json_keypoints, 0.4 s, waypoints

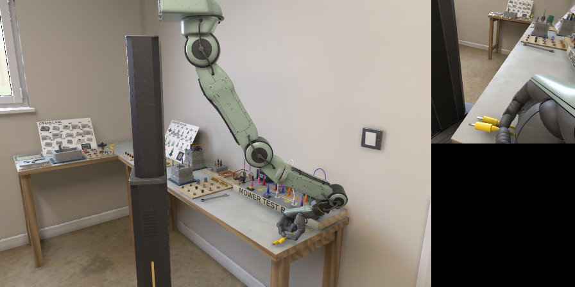R 397 -47 16, -42 -21 -88, -46 89 0, 0, tips 23 46 129, 25 63 132, 8 53 82, -14 48 73. Base. Camera -58 -1091 671, 16 96 -23, 99 -16 0
{"arm": {"points": [447.4, -21.2, 122.1, 401.5, -55.8, 16.3, 392.3, -38.0, 16.3], "thumb": [22.7, 46.3, 128.8], "index": [25.0, 63.3, 131.5], "middle": [8.3, 52.6, 81.6], "ring": [-13.6, 48.4, 73.1]}, "base": [0.0, 0.0, 0.000]}

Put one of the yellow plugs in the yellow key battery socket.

{"arm": {"points": [438.2, -16.3, 143.3, 404.5, -51.7, 33.2, 396.3, -33.5, 31.7], "thumb": [26.2, 71.4, 112.8], "index": [30.5, 39.0, 112.9], "middle": [8.3, 53.1, 77.4], "ring": [-13.6, 49.9, 69.0]}}
